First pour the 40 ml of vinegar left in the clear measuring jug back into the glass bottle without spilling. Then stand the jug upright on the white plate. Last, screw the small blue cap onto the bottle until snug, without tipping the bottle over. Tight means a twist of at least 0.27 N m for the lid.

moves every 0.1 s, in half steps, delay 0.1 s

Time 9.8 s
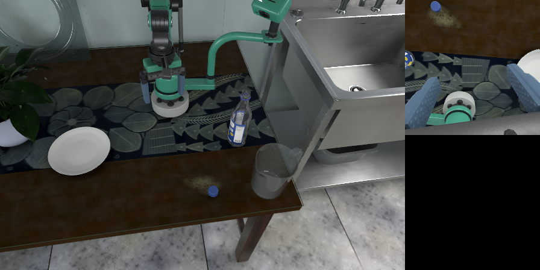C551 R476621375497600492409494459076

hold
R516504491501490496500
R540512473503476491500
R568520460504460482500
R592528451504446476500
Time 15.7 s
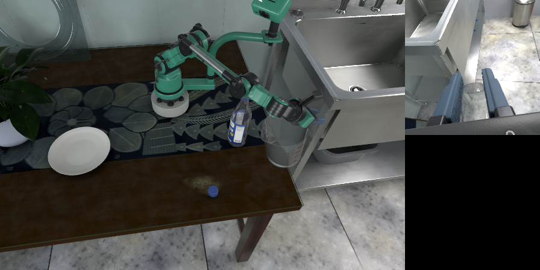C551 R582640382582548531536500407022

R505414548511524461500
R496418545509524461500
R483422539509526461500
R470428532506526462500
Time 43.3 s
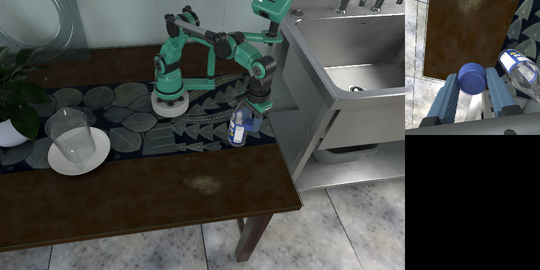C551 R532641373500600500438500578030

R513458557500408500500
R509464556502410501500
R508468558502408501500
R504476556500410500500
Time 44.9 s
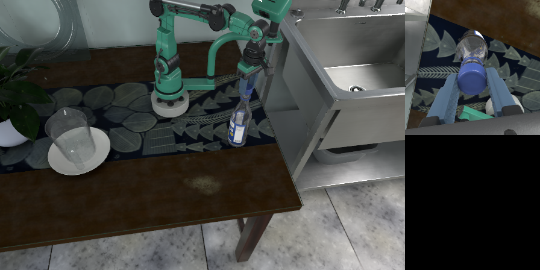C551 R532640404500600500424500435030

hold
R499502502
R499504502
R499508502
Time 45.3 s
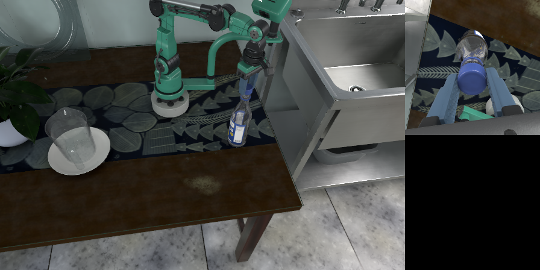C551 R532640404500600500424500435030

R500510500
R500512500
R500512500
R500512500
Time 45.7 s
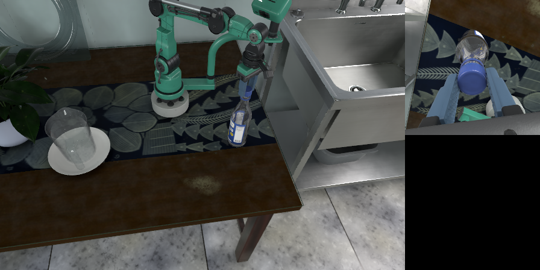C551 R532642404500600500424500435030

R500508500
R500504500
hold
hold
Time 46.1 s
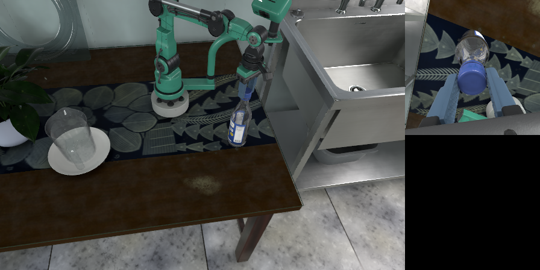C551 R532644404500600500424500435030

hold
R500502500500524500500
R500508500500566500500
R500512500500594500500
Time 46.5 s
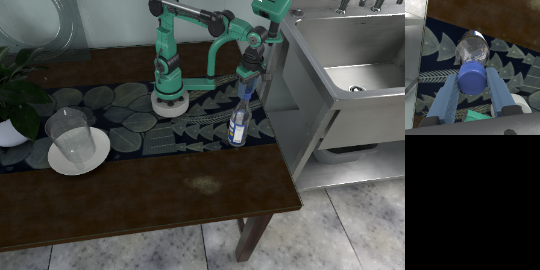C551 R532644404500600500416500446030

R500518500500604500500
R502522501500608500500
R500524500500610500500
R500526500500612500500
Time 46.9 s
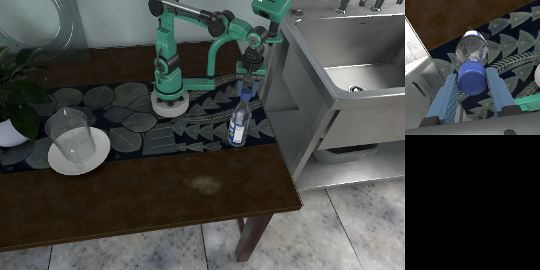C551 R532644404500600500402500518030

R500526500500608500500
R501526498500610500500
R501526498500610500500
R501528498500608500500
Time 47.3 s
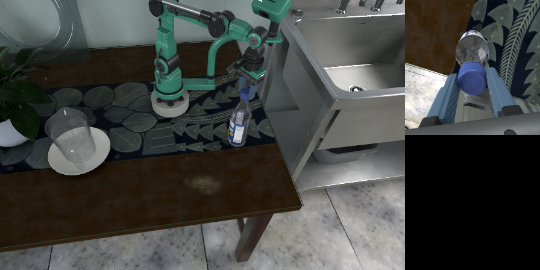C551 R533644404500600500443500582030

R501528498500612500500
R501526498500610500500
R501526498500608500500
R500526500500610500500
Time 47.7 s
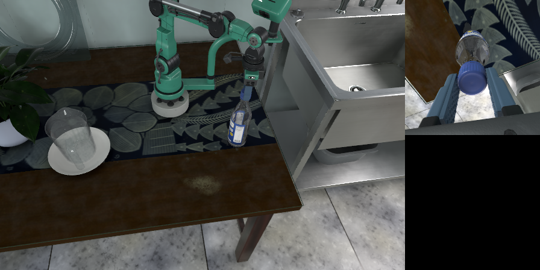C551 R533645404500600500519500598030

R500528500501610498500
R500526500501610498500
R500526500500578500500
R500526500500534500500
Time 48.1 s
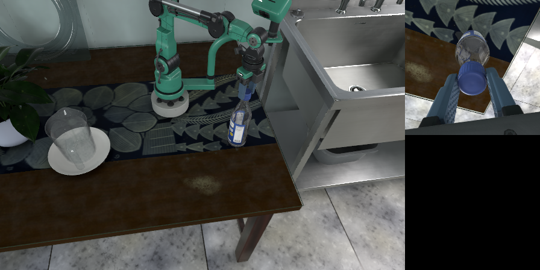C551 R532645404500600500582500557030

hold
hold
R500526500500508500500
R500528500500546500500
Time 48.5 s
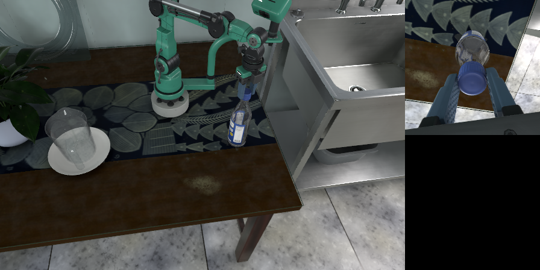C551 R532645404500600500587500550030

R500530500500586500500
R500532500500608500500
R500534500500612500500
R500534500500616500500
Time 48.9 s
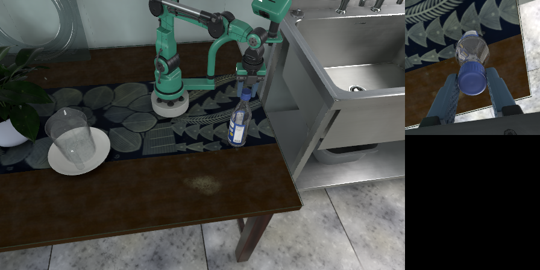C551 R532645404500600500600500491030

R500534500500616500500
R500536500500616500500
R500536500500608500500
R500534500500568500500
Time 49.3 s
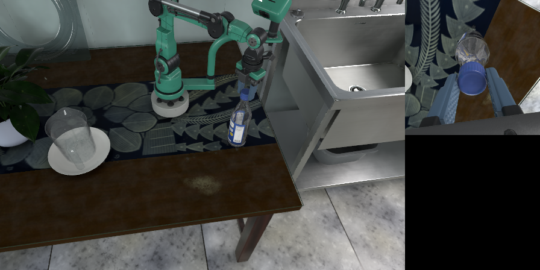C551 R532645404500600500560500420030

R500534500500528500500
R500500500500500500500
hold
hold
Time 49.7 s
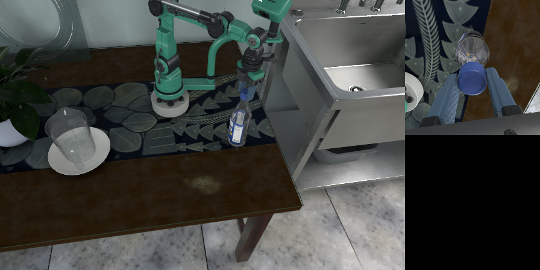C551 R532645404500600500552500414030

hold
hold
hold
hold
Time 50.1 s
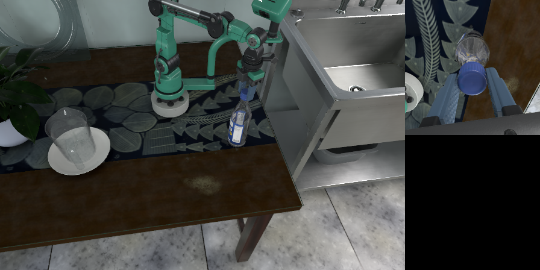C551 R532645404500600500552500414030

hold
hold
R500510500
R500518500
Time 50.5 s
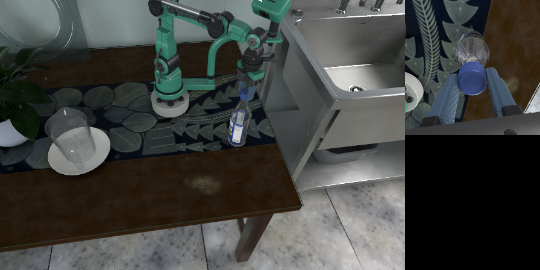C551 R532645404500600500552500414030

R500524500
R500530500500502500500
R500532500500514500500
R500532500500524500500
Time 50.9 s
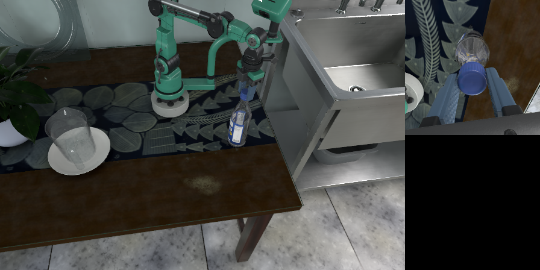C551 R532645404500600500551500414030

R500532500500520500500
hold
hold
hold
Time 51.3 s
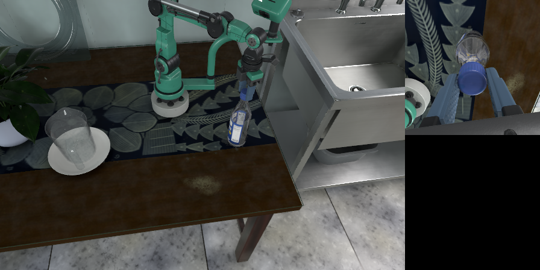C551 R532645404500600500542500409030

hold
hold
hold
hold
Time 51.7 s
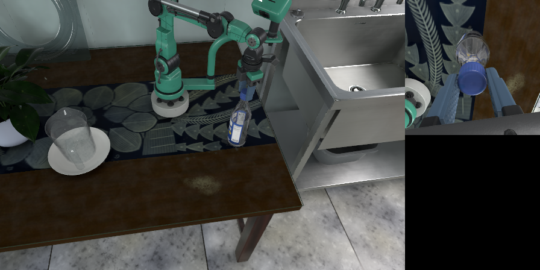C551 R532645404500600501542500409030

hold
R501534498499506502500
R501534498499520502500
R501534498497534501500
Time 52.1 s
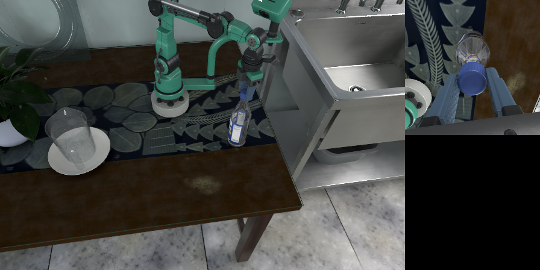C551 R532645404500600501539501408030

R500534500497526501500
hold
hold
R501518498
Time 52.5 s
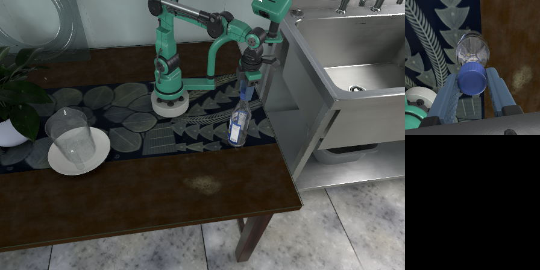C551 R532645404501600500526500404030

R501504498499502502528
R501500498
hold
hold
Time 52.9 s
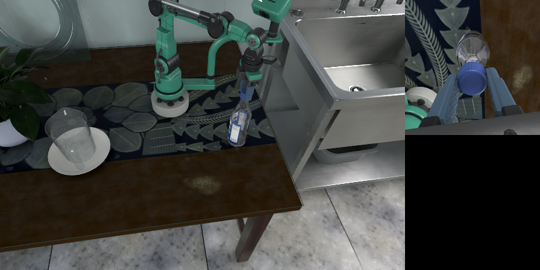C551 R532645404500600501526500403030

hold
R500500500500500500500
R500496500
R499482502
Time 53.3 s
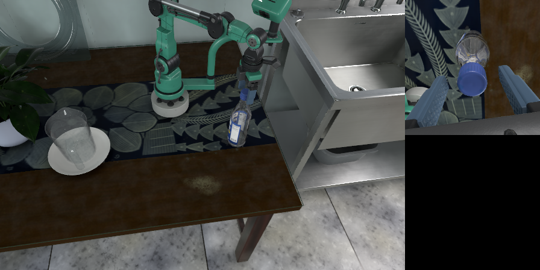C551 R532645404500600500526500403058

R499468502
R494456504
R489450509
R486458510
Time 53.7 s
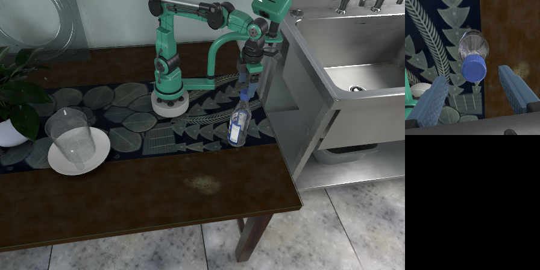C551 R531638405500600500526500403058

R487472508
R492486506
hold
hold
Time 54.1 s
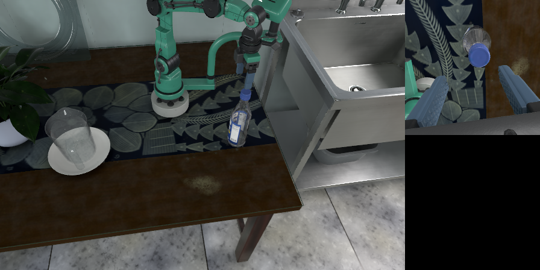C551 R529632406500600500526500403058

hold
hold
hold
hold
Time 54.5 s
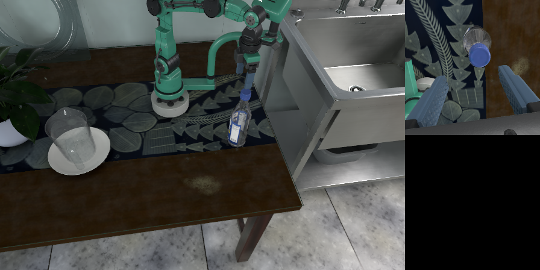C551 R529632406500600500526500403058

hold
hold
hold
hold
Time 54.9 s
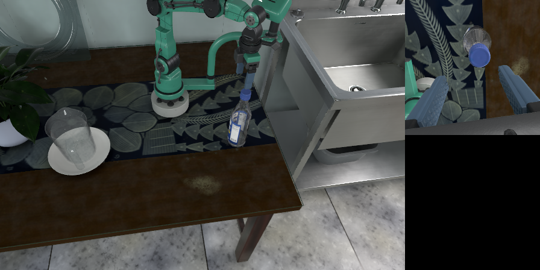C551 R529632406500600500526500403058

hold
hold
hold
hold
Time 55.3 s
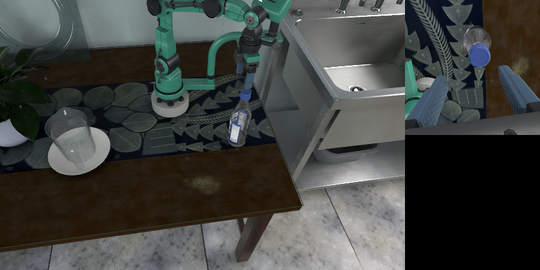C551 R529632406500600500526500403058

hold
hold
hold
hold
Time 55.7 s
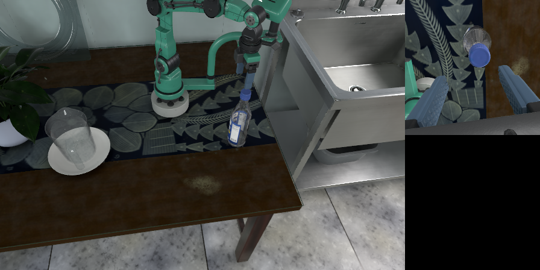C551 R529632406500600500526500403058

done
